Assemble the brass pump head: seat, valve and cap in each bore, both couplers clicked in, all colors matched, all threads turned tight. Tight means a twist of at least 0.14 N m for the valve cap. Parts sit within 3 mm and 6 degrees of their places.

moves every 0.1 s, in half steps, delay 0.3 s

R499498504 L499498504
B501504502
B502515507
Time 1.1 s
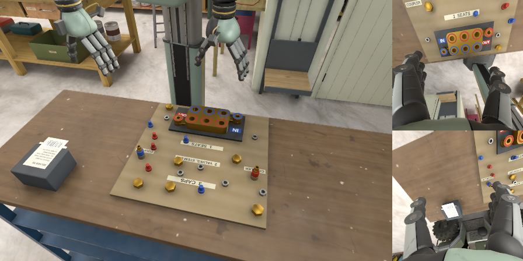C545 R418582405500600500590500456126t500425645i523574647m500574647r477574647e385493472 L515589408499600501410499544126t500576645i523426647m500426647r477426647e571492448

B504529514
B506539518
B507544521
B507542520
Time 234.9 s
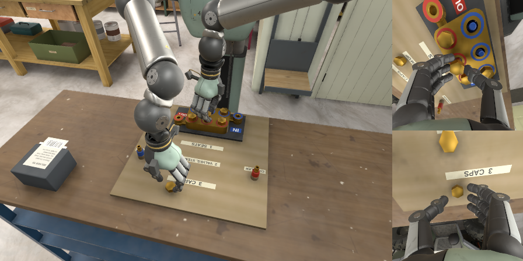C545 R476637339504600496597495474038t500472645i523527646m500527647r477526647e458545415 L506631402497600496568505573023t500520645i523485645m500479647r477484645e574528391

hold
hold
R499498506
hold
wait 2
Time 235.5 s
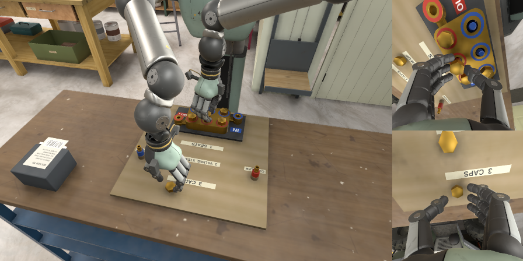C545 R476637339504600496597495474038t500472645i523527646m500527647r477526647e458545415 L506631402497600496568505573023t500520645i523485645m500479647r477484645e574528391

R499512504500502500500 L499508504
R499526504500504500500 L499518504
R499532504 L498520502
R498526502500502500500 L498514502
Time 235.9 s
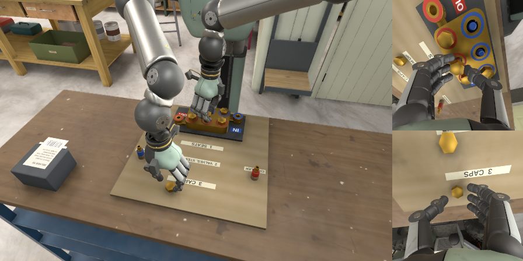C545 R476637339504600496597495474038t500472645i523527646m500527647r477526647e458546415 L506631402497600496568505573023t500520645i523485645m500479647r477484645e574529391

R499518504
R501508506 Lt500493498i500501500m500509498r500501500
R499502506
R499500504
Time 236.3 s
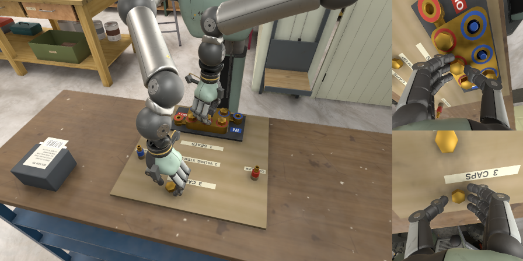C545 R476643339504600497596495472038t500472645i523527646m500527647r477526647e460550414 L506635402497600496568505573023t500520645i523485645m500480647r477484645e573531390

hold
hold
hold
Rt500503500i500497500m500496500r500497500 L500498502500526500500
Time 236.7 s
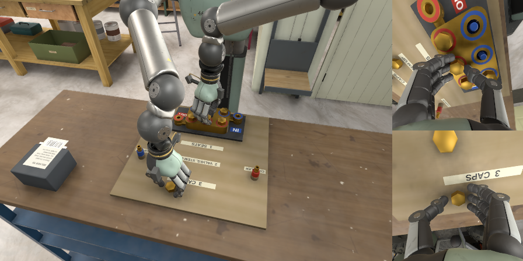C545 R476644339504600497596495472038t500472645i523527646m500527647r477526647e460551414 L506635402497600496568505573023t500519645i523486645m500479647r477485645e573531390

Rt500506500i500493500m500494500r500495500 L500498502500556500500
Rt500510500i500490500r500495500 L500498500500584500500e503486506
Rt500504500i500495500m500494499r500495500 L500498500498604500500
Rt500504500i500495500m500494500r500495500 L500498500498614500500e499482506
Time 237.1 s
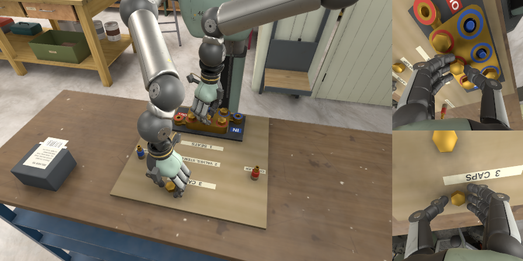C545 R476644339504600497596495472033t500474645i523524647m500524647r477524647e460551414 L506635402496600497581505558023t500519645i523486645m500479647r477485645e574531390

Rt500499500m500499500r500495500 L500498500500616500500
Rt500503499i500499499m500499499r500500499 L498498500500618500500e489482506
Rt500506498i500498499m500498498r500500499 L498498500498616500500
Rt500509497i500497499m500496498r500499499 L498500500498616500500e478476510
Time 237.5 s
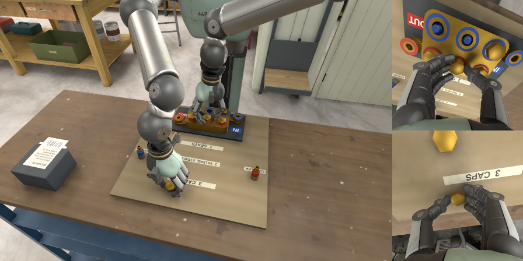C545 R476644339504600497596495472025t500478645i523518647m500521647r477519647e460551414 L506635402495600501598505480023t500519645i523486645m500479647r477485645e574526392

Rm500495499 L498498502498614498500
Rm500494499 L498498502498614498500
R499494506t500505499m500492499r500498500 L498500502500616500500e468476514
R499476506500498500500i500499500m500491498 L496498503500614500500
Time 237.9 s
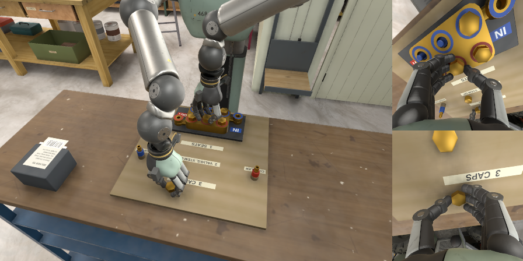C545 R476644339504600497596495472023t500481644i523515646m500522647r477518646e460551414 L506635402498600505548505413023t500519645i523486645m500479647r477485645e570521394

R496454511500490500500t500505499 L496498503498614500500
R491434528500466500500i500499500r500499500 L498498502498616500500i500501500m500510497r500501500e465476519
R482422546500440500500t500506498i500499500m500491497r500499500 L499498504498618500500
R477428559500422500500 L497498505498616500500e466474523
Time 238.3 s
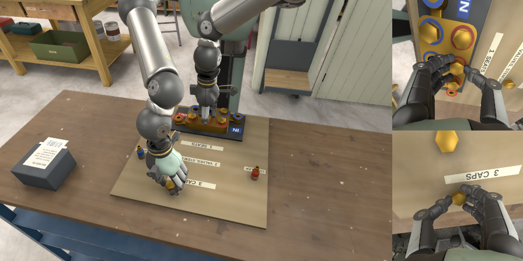C545 R476640339504600497597495475023t500482644i523514645m500522647r477516646e458547414 L505635402502600505465506406023t500519645i523486645m500479647r477485645e563515397

R476446568502412500500 L499500504498614500500e476486515
R477460570502406500500e448444528 L499500504498614500500e485494507
R476466568502406500500e448458528 L499498504500616500500
R476472566502406500500e455464529 L499498504500616500500e493496505
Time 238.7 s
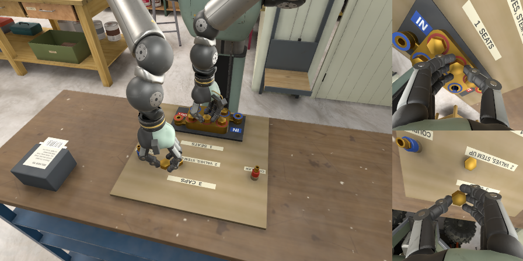C545 R471626351505600499595495530023t500482644i523513645m500522647r477515646e443529420 L505635402506600501406506466023t500519645i523487645m500479647r477486645e557510402

R476476566500406500500e461470528 L499498504498614500500
R478478565500406500500e463472530 L501498504498614502500e506500499
R476480568502404500500e467470529 L500498502500616500500m500512496
R476486566502406500500e466478527 L500500502500608500500e511506492
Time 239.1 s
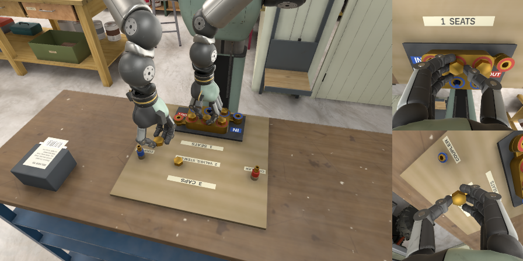C545 R466620365504600503553496585023t500482644i523513645m500522647r477515646e432520427 L505635402505600497413506550023t500519645i523487645m500478647r477486645e555508404

R476488568502404500500e465480529 L500498502500598502500t500496499m500509497e518510488
R476490568500404500500e463488530 L500498500500558502500t500498499m500503499
R476490568500404500500e466484533 L500498500498522500500t500500499m500499500
R477492570500406500500e466488533 L498498500t500500499i500499500r500499500
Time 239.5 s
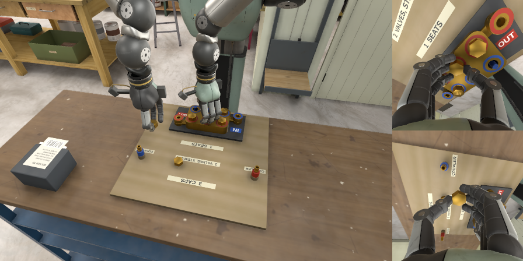C545 R461617380501600505484495599023t500482644i523513645m500522647r477515646e423514434 L506635402502600495476505597023t500519645i523487645m500479647r477486645e557508403

R478494567500406500500e463494532 Lt500500499i500498500m500498500r500498500
R478496565502406502500 Lt500501500
R478498565502406502500e463502532 Lt500503500i500496500m500496500r500496500
R479500569500406500500e455508539 L504500501t500506501i500492501m500496500r500493501
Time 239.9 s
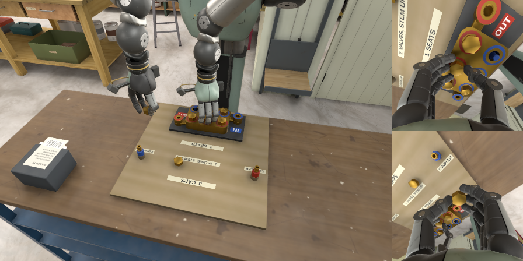C545 R456615395498600504423496563023t500482644i523513645m500522647r477515646e414511443 L505635402501600494485506599026t500521644i523486645m500477647r477485645e557508403

R478502567500406500500 Lt500506501i500492501m500498500r500493501
R476504568500406500500 Lt500504500i500493501m500501499r500494501
R478508565502408500500e455520539 Li500496501
R481514561502416502500e455528533
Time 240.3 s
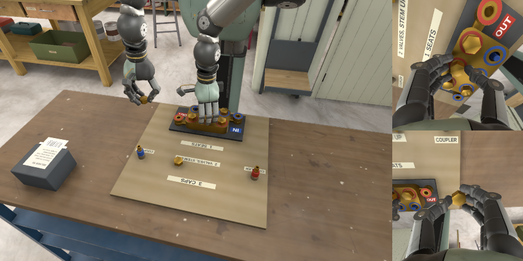C545 R451616409495600501400495497023t500482644i523513645m500522647r477515646e405511452 L505635402501600494485506599033t500525645i523480646m500474647r477479646e557508403

R484518552500428502500e467522529
R490524534500452500500e481516516 Li500499500r500499500
R499524516502476500500
R501516506
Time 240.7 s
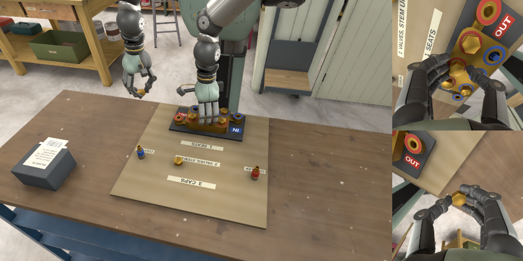C545 R446619421495600498421494439023t500482644i523513645m500522647r477515646e396515460 L505635402501600494485506599034t500527645i523476646m500475646r477476646e557508403

R502504502500498500500
hold
Ri500499500m500490497
hold
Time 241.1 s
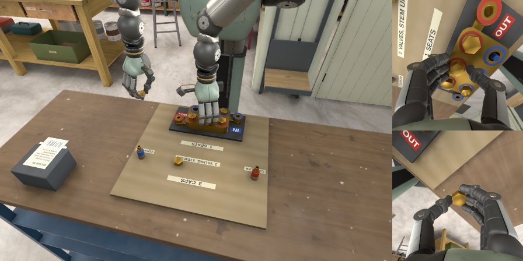C545 R445623423495600498428495431023t500482644i523513645m500522647r477515646e395517460 L505635402501600494485506599034t500527645i523476646m500475646r477476646e557508403

hold
hold
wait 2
R506498499 L504498501
hold
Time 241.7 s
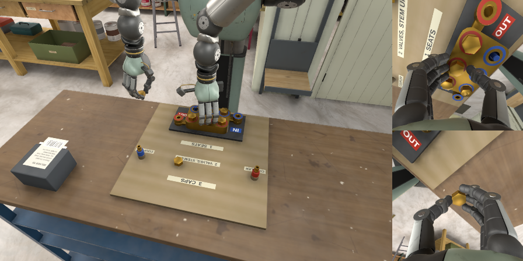C545 R445623423495600498428495431023t500482644i523512645m500522647r477515646e395517461 L505635402501600494485506599034t500527645i523476646m500475646r477476646e557508403

L504500501
L504500501
hold
L502498502500496500500
